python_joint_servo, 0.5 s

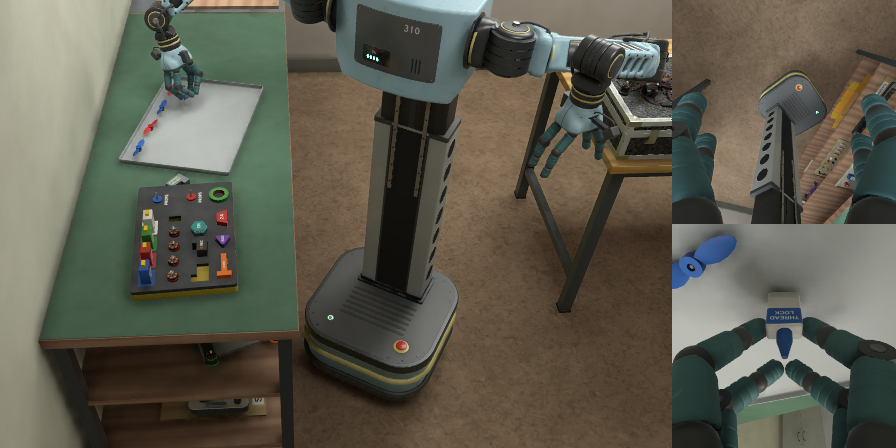R joints 74 122 -119 80 -55 65 -52, 83 -611 900, 4 34 -94, -99 14 0, 21, tips 18 -18 130, 19 19 131, -19 9 127, -19 -8 127. L joints 98 118 -68 135 -71 113 -17, 234 420 1174, 0 0 -100, 80 -60 0, 112, tips 19 66 131, 19 -66 131, -19 -66 131, -19 66 131. Torso joints 785. Base. Camera 1435 485 2046, -65 -30 -70, -45 89 3
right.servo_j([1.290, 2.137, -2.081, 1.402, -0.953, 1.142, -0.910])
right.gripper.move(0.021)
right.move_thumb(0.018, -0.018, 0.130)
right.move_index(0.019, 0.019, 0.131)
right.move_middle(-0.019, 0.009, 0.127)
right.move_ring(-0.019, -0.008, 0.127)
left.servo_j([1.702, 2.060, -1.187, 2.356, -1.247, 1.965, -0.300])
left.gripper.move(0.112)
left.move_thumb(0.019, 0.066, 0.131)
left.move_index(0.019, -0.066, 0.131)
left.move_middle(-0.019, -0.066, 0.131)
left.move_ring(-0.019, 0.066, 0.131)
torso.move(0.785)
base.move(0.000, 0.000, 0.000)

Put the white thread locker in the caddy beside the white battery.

right.servo_j([1.241, 2.180, -1.994, 1.445, -0.964, 1.185, -0.887])
right.gripper.move(0.006)
right.move_thumb(0.018, -0.010, 0.128)
right.move_index(0.019, 0.005, 0.126)
right.move_middle(-0.019, 0.006, 0.127)
right.move_ring(-0.019, -0.005, 0.126)
